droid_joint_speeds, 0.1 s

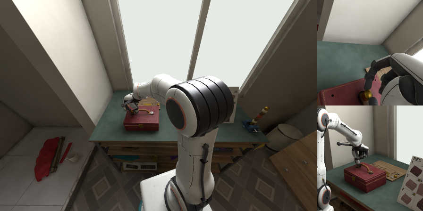R joints -10 8 115 16 24 -36, 629 151 125, 2 1 -100, 93 37 3, 0, tips 13 50 155, 37 80 158, 9 63 99, -14 59 88, -31 58 79. Torso joints 496. Base. Camera 20 132 709, 70 -22 -67, -30 -95 0

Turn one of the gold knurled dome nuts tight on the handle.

[0.00, 0.00, 0.00, 0.00, 0.00, 0.00, 1.00, 0.015, -0.007, 0.002, -0.015, 0.007, 0.003, 0.000, 0.000, 0.000, 0.000, 0.000, 0.000, 0.000, 0.000, 0.000, 0.000, 0.000, 0.000, 0.00]
